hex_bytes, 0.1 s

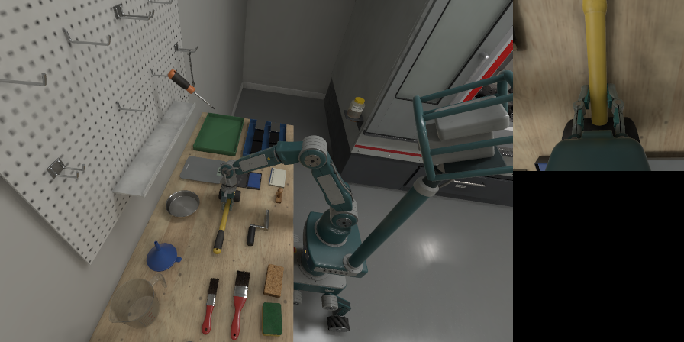R -43 928 644, -3 93 -36, -99 1 10, 22. Base. Camera 1857, 7 72 69, 99 -10 0

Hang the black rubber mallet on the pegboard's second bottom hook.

84F7FF73C800800800FEA800800800
